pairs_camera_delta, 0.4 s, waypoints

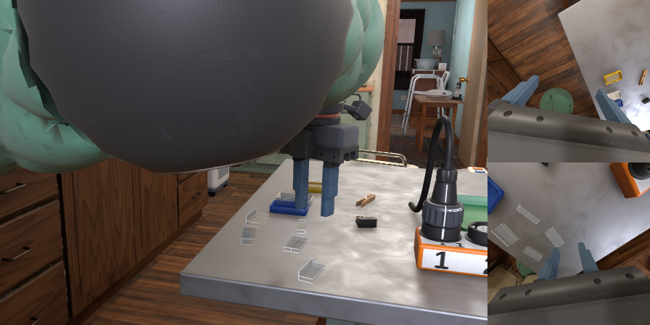R 104 61 705, 0 97 24, 72 17 -68, 36. L 46 -183 1169, -1 97 23, 59 19 -78, 110. Camera 300, 1 -97 -23

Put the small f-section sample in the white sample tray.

R: position x=-8 y=+37 z=-56 rotation rx=-0.4 ry=-11.8 rz=-2.7 | L: position x=+0 y=+0 z=+0
